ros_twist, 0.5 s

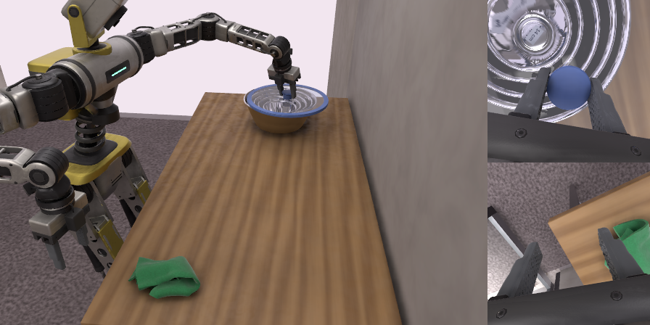R 232 -448 157, 0 0 -100, 4 100 0, 64. L 495 507 173, 12 35 -93, 95 -32 0, 42. Base. Camera 771 -956 767, -25 82 -52, 96 29 0

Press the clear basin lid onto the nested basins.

right_twist: {linear: {x: 0.000, y: 0.000, z: 0.000}, angular: {x: 0.00, y: 0.00, z: 0.00}}
right_gripper: {position: 0.064}
left_twist: {linear: {x: -0.079, y: 0.147, z: -0.002}, angular: {x: 0.01, y: 0.00, z: 0.42}}
left_gripper: {position: 0.033}
cmd_vel: {linear: {x: 0.000, y: 0.000}, angular: {z: 0.000}}
